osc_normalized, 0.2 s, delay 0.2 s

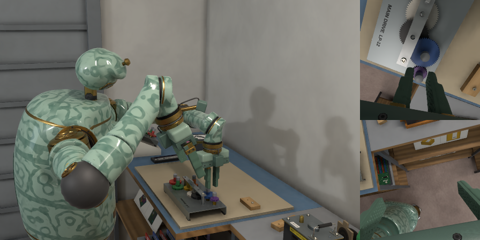R 399 -293 316, 39 14 -91, 34 -94 0, 110. L 484 61 117, 0 0 -100, 86 51 0, 20. Base. Camera 363 -1293 680, 1 97 -24, 100 -1 0

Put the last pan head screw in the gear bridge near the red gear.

[0.000, 0.000, 0.000, 0.000, 0.000, 0.000, -1.00, 0.144, 0.031, 0.003, -0.006, -0.013, 0.578, 0.64, 0.000, 0.000, 0.000]
